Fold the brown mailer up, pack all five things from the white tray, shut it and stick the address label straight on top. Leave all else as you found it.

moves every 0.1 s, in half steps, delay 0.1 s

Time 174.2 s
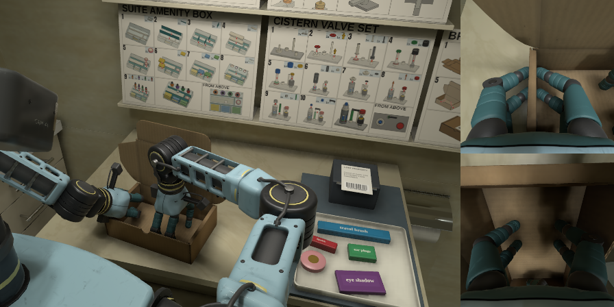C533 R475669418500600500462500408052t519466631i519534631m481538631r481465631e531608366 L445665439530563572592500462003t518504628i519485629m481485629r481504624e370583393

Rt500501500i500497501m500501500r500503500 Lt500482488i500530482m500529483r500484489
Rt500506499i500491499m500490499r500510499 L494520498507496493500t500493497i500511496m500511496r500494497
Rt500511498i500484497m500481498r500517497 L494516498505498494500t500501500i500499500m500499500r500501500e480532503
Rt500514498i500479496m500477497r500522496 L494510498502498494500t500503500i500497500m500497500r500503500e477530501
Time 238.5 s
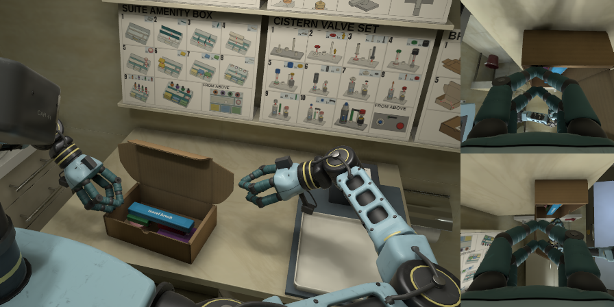C533 R518636419420550532463500407000t518495631i519508630m481508631r481495630e569610325 L440651420566571474536500593000t518503630i519494630m481495630r481504630e348594384

hold
R497498500
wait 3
R487498508
R476498512
R470500510
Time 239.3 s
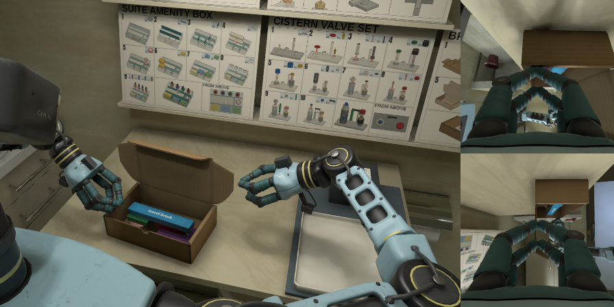C533 R518636420420550532463500407000t518495631i519508630m481508631r481495630e569610326 L440651420566571474536500593000t518503629i519494630m481495630r481504630e348594384

R470500498
R471500482500502500500
R468502469
R458502462
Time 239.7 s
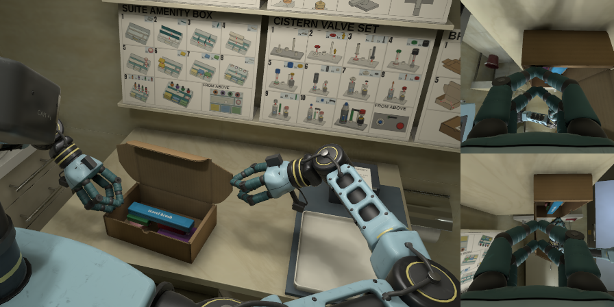C533 R513636420420550532463500407000t518495631i519508630m481508631r481495630e569610326 L440651420566571474536500593000t518503629i519494630m481495630r481504630e348594384

R447502461r500502499
R435500470
R429500483
R427498502
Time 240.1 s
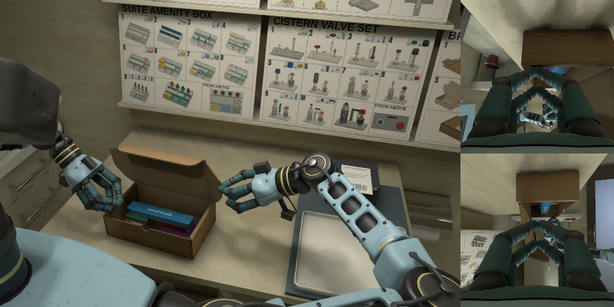C533 R505636414420550533462500408000t518495631i519508630m481508631r481495630e571610322 L440651420566571474536500593000t518503629i519494630m481495630r481504630e348594384

R432498515
R447498518
R466500513
R487500501
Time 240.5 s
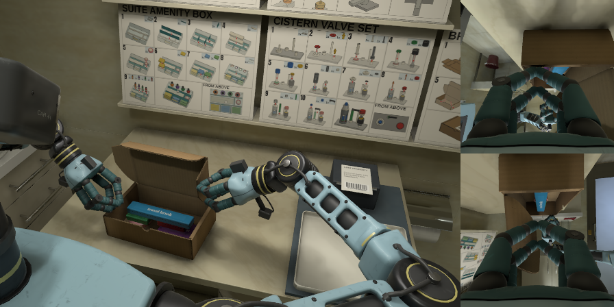C533 R494636415420550532462500407000t518495631i519508630m481507631r481494630e569610327 L440651420566571474536500593000t518503629i519494630m481495630r481504630e348594384

R507500490
R536498471
R557500455
R549508446496500492500
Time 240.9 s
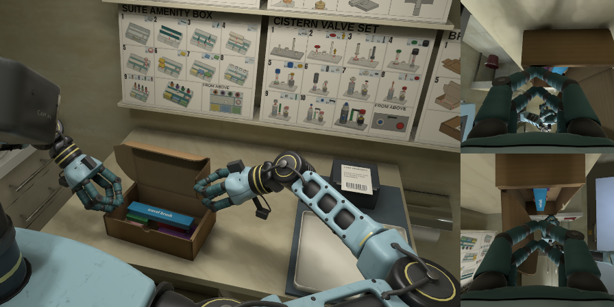C533 R495636414420550533462500407000t518495631i519508630m481507631r481494630e569610326 L440651420566571474536500593000t518503629i519494630m481495630r481504630e348594384

R520516445491498481500r500503499
R470528443485498467500
R431536445483498458500e494474528 L496500499
R424538465487500466500 L485480507e498488496
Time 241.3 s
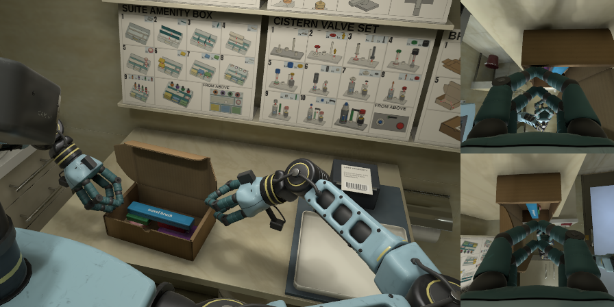C533 R499639405425559530462500407000t518495631i519508630m481507631r481494630e572608318 L440651420566571474536500593000t518503629i519494630m481495630r481504630e348594384

R441536489 L469458519500502500500
R459534505 L449442540
R471532506 L438440559500502497500
R483522503 L436450577495500489500
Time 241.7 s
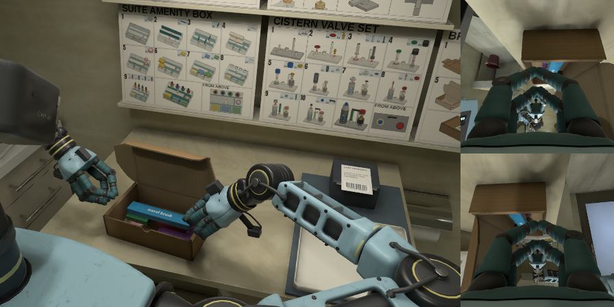C533 R488646401434571527462500407000t518495631i519508630m481507631r481494630e570606325 L435646424566571474537500593000t518503629i519494630m481495630r481504630e347592383

L443460592492500480500
L456472601488500469500
L474480607486500465500t500476483i500537469m500537469r500464469
L508488602492494470500t500481488i500530478m500530478r500470478
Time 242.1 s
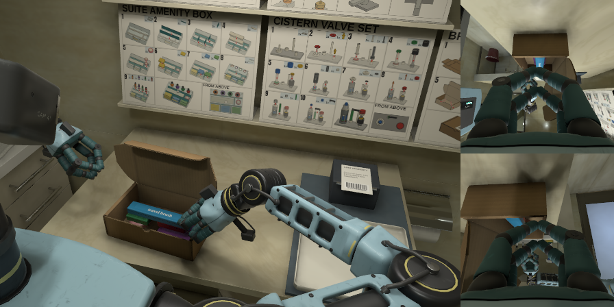C533 R486649402435571527462500407000t518495631i519508630m481507631r481494630e569607327 L425638439572563471537500593000t518503629i519494630m481495630r481504630e352594386

R501500498 L538492587501490481500t500487492i500522485m500522485r500478485
L540496554504490491500t501493496i500513492m500513492r500487492
L525496523t500500499i500503497m500503497r500497497
Lt500502500i500500499m500500499r500500499
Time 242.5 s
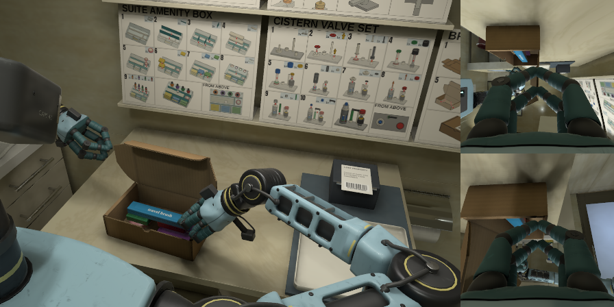C533 R486649402435571527462500407000t518495631i519508630m481507631r481494630e569607327 L428636455581552472534498594000t518504630i519494630m481495630r481505630e368600395

hold
hold
Lt500495498i500509496m500509496r500491496
Lt500483490i500525484m500525483r500476483
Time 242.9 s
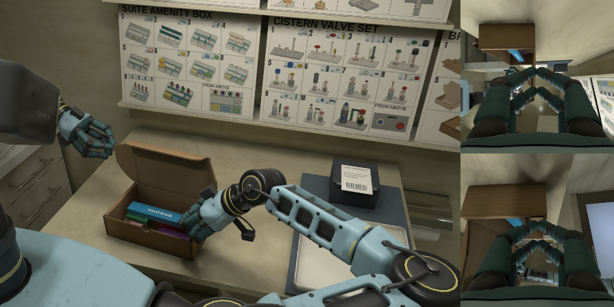C533 R486649402434571527462500407000t518495631i519508630m481507631r481494630e569607327 L429636456582551473533497594000t518507630i519492630m481493630r481507630e369600395

Lt500480487i500529479m500529478r500471478
R501500496 Lt500487492i500520487m500520486r500480486
L500500497t500494497i500511494m500511494r500490494
Lt500501500i500501499m500501499r500500499
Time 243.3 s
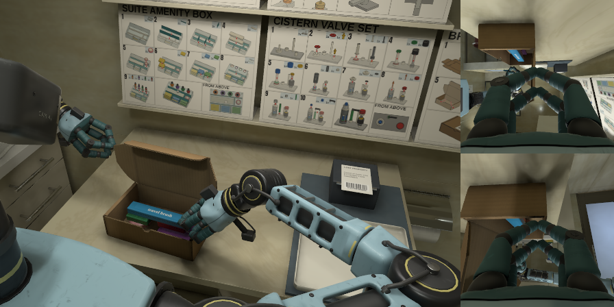C533 R486649402434571527462500407000t518495631i519508630m481507631r481494630e569607327 L429636456582551473533497594000t518505628i519494628m481495628r481505628e369600395

Lt500503501i500498501m500498501r500502501
Lr500502501
Lm500499500r500501500
Lt500488493i500518489m500517489r500483489
Lt500477485i500532475m500532475r500468475
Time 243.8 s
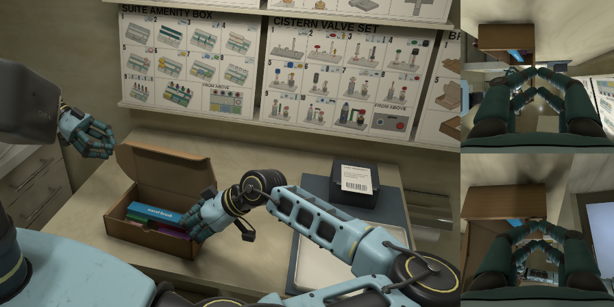C533 R486649402434571527462500407000t518495631i519508630m481507631r481494630e569607326 L429636456582551473533497594000t518508629i519492629m481492629r481508629e370600396

Lt500474482i500535469m500535469r500465469
Lt500480487i500529477m500528477r500471477
Lt501486492i500521485m500521485r500479485
Ri500496499 Lt501492496i500513492m500513492r500487492
Lt500499500i500504498m500503498r500496498
Lt500504502i500496502m500496502r500504502
Lt500504502
Lt500503501i500497501
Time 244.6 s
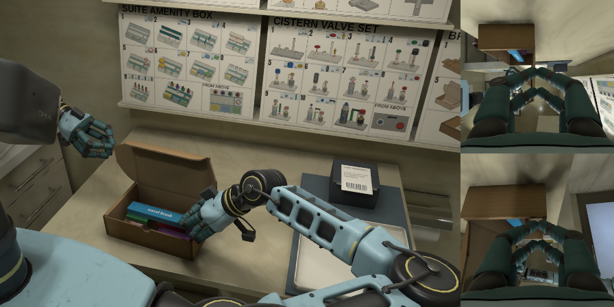C533 R486649402434571527462500407000t518495631i519508631m481507631r481494630e569607326 L429636456582551473533497594000t518507629i519492629m481492628r481507628e370600396

Lt500492496i500512494m500513494r500488494
Lt500479487i500529480m500529480r500471480
Lt500474481i500536469m500536469r500464469
Lt500480486i500529476m500530476r500470476
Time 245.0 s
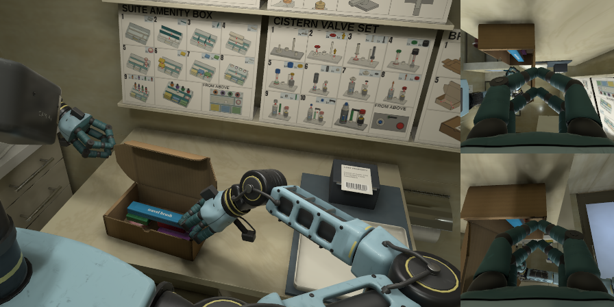C533 R486649402434571527462500407000t518495631i519508631m481507631r481494630e569607326 L429636456582551473533497594000t518505627i519495627m481495627r481505627e370600396

Lt500486492i500521485m500522484r500478485
Lt500492496i500513491m500514491r500486491
Lt500498499i500504497m500505497r500495497
Lt500505502i500495502m500496502r500504502
Lr500504502
Lt500503502
Lt500490496i500514493m500514492r500486493
Lt500478488i500530480m500530479r500470479
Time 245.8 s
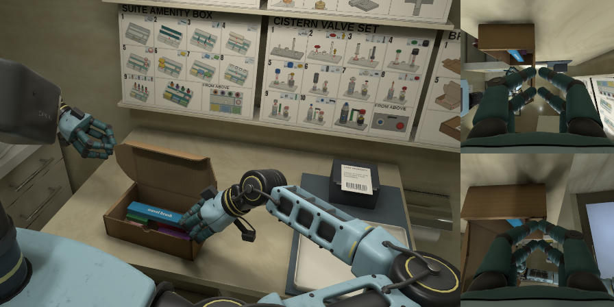C533 R486649402434571527462500407000t518495631i519508631m481507631r481494630e569607326 L429636456582551473533497594003t518509629i519491629m481491629r481508629e370600396

Lt500474482i500535470m500536469r500465469
Lt500480487i500528478m500529477r500471477
Rt500501499 Lt500487492i500520486m500521485r500479485
Lt500493496i500512493m500513492r500487492
Lt500499500i500503499m500504498r500496498
Lt500504502i500495503m500496502r500504502
Lr500504502
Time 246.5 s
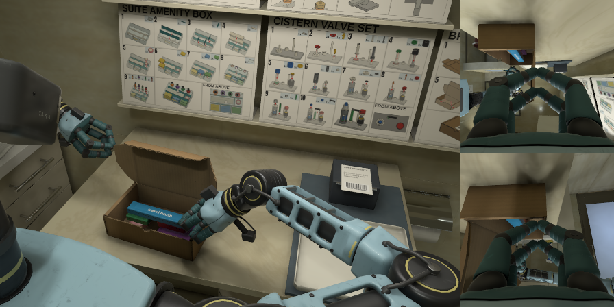C533 R486649402434571527462500407000t518494630i519507631m481507631r481494630e569607326 L429636456582551473533497594000t518507628i519494627m481494627r481506627e370600396

hold
Lt500490495i500513492m500514492r500486492
Rt500502499 Lt500478487i500530479m500530479r500470479
Lt500474482i500535469m500536469r500465469
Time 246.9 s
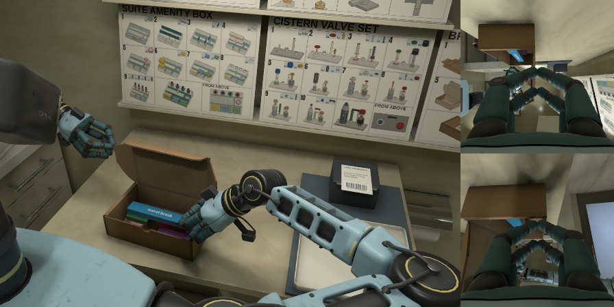C533 R486649402434571527462500407000t518494630i519507631m481507631r481494630e569607326 L429636456582551473533497594000t518506628i519494627m481494627r481505627e370600396

Lt500481487i500528478m500529477r500471477
Lt500487492i500521486m500521485r500479485
Lt500493496i500512492m500513492r500487492
Lt500499500i500503498m500504498r500496498
L498498496t500504502i500495502m500496502r500504502 B500501499
R500498497500498500500 L494498491500498500500t500504502 B501503496
R498498496500496500500 L488498486500496500500i500497502 B502506491
R494498495500494500500 L483498483500494500500t500489495i500515492m500516492r500485492 B504508487
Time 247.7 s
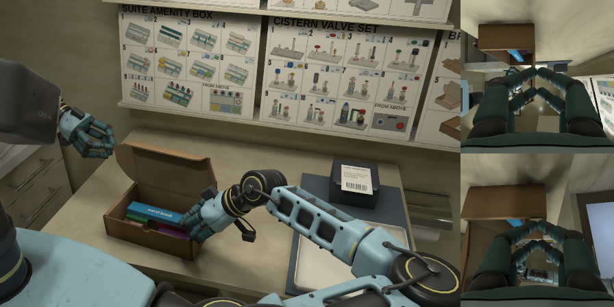C533 R487649402434571527462500407000t518494630i519507631m481507631r481494630e569607326 L429636456581551473533497594001t518508629i519492628m481492628r481508628e369600396

R491500496500492500500 L478500479500492500500t500477486i500531478m500531477r500469477 B505511484
R494500495500490500500 L476500475500492500500t500474482i500535470m500535469r500465469 B505512482
R494500495500490500500 L476500472501490498500t500481488i500527479m500528478r500472478 B505513480
R493498493500490500500 L474498471501490498500t500487492i500520487m500520486r500480486e447488474 B505513480
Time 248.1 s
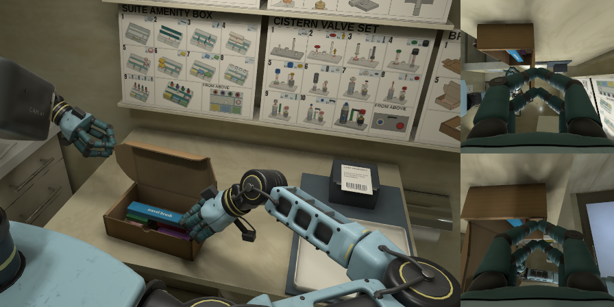C533 R487649402434571527462500407000t518494630i519507631m481507631r481494630e566608324 L430636457581552473533497594000t518505627i519495626m481495627r481505627e361599399

R493498493500492500500 L477498474500492500500t500493497i500511494m500512493r500488493 B505512482
R495498494500492500500 L479498478500494500500t500499500i500502499m500503499r500497499 B504510485
R496500495 L484498481500494500500t500504502i500495502m500496502r500504502 B503508488
R499500494500496500500 L491498486i500495502 B502505492
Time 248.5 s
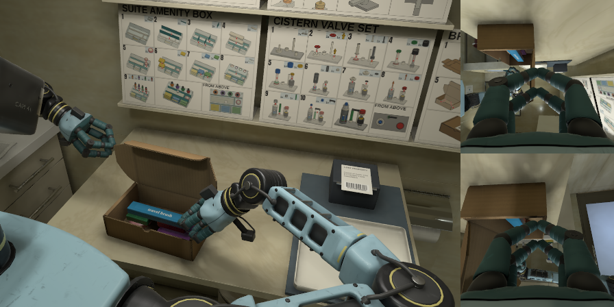C533 R486649402434571527462500407000t518494630i519507631m481507631r481494630e562608322 L429636457582551473533497594000t518506628i519494627m481494627r481506627e352597402

Li500497502
L500498493t500489494i500515492m500516491r500484491
Lt500478486i500531478m500531477r500469478
Lt500475482i500535470m500535469r500465470
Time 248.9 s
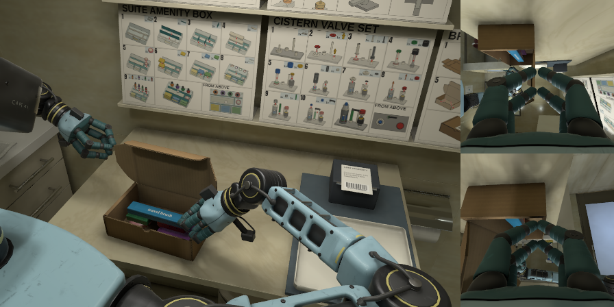C533 R486649402434571526463500407000t518494630i519507631m481507631r481494630e562608321 L429636456582551474533497595000t518507628i519493628m481494628r481506627e350597402

Lt500481488i500528479m500528478r500472478
Lt500488493i500520487m500521486r500480486
Lt500494497i500511494m500512493r500488493
Lt500500501i500502499m500503499r500497499
Lt500504503i500495503m500496502r500504502
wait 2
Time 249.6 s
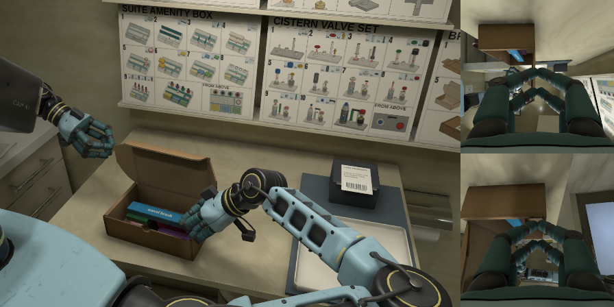C533 R486649402434571526463500407000t518494630i519507631m481507631r481494630e562608321 L429636456582551474533497594000t518507629i519493627m481493628r481506628e350597402

Lt500489494i500515491m500516491r500485491
Lt501477486i500531478m500531478r500469478
Lt501475482i500535470m500535470r500466470
Lt500482489i500526481m500527480r500473480
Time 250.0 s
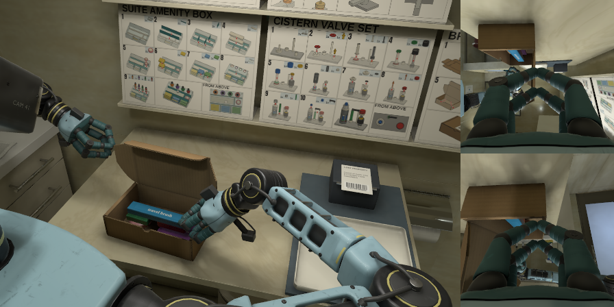C533 R486649402434571526463500407000t518494630i519507631m481507631r481494630e562608321 L429636456582551474533497594000t518505628i519495626m481495627r481505627e350597402

Lt500488493i500518488m500519487r500481488
Lt500495497i500510494m500511494r500490494
Lt500501501i500501500m500501500r500499500
Lt500504502i500495502m500496502r500504502
hold
Lt500499500i500501500m500502499r500499500
Lt500486492i500520488m500521487r500480488
